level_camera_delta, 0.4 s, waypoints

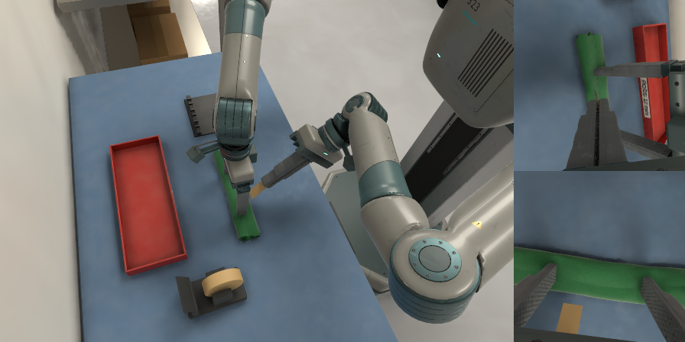R -18 730 419, 0 100 0, -30 0 96, 110. L 60 676 414, -69 69 -20, -67 -72 -19, 2. Base. Camera 756, 4 84 55, 100 -5 0

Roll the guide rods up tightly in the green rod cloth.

R500506500500499500500 L460520490495501516498 B500500500
